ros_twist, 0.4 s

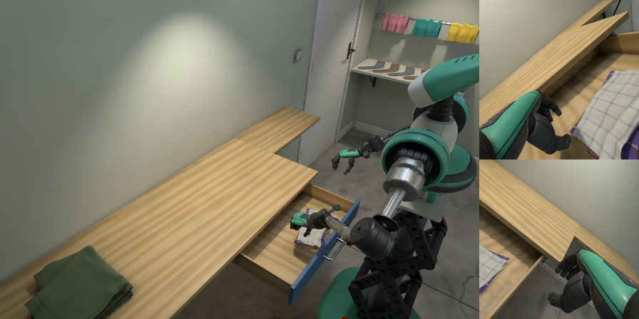R 347 -157 922, 12 12 -98, 98 12 14, 37, tips 15 21 124, 21 73 126, 4 73 125, -12 73 122, -27 75 109. L 348 240 824, 12 -10 -99, -97 21 -14, 26, tips 15 -16 125, 15 -71 126, 6 -44 74, -10 -40 66, -22 -39 60. Base. Camera -80 1282 1924, 49 -67 -56, -80 -60 1

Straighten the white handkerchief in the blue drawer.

right_twist: {linear: {x: 0.000, y: 0.000, z: 0.000}, angular: {x: 0.00, y: 0.00, z: 0.00}}
right_gripper: {position: 0.037}
right_thumb: {thumb_x: 0.000, thumb_y: 0.000, thumb_z: 0.000}
right_index: {index_x: 0.000, index_y: 0.000, index_z: 0.000}
right_middle: {middle_x: 0.000, middle_y: 0.000, middle_z: 0.000}
right_ring: {ring_x: 0.000, ring_y: 0.000, ring_z: 0.000}
right_little: {little_x: 0.000, little_y: 0.000, little_z: 0.000}
left_twist: {linear: {x: 0.004, y: -0.001, z: -0.034}, angular: {x: -0.03, y: 0.13, z: 0.00}}
left_gripper: {position: 0.017}
left_thumb: {thumb_x: 0.000, thumb_y: -0.005, thumb_z: 0.000}
left_index: {index_x: -0.002, index_y: 0.009, index_z: 0.000}
left_middle: {middle_x: 0.003, middle_y: -0.001, middle_z: -0.001}
left_ring: {ring_x: 0.003, ring_y: 0.000, ring_z: 0.000}
left_little: {little_x: 0.002, little_y: 0.000, little_z: 0.000}
cmd_vel: {linear: {x: 0.000, y: 0.000}, angular: {z: 0.000}}
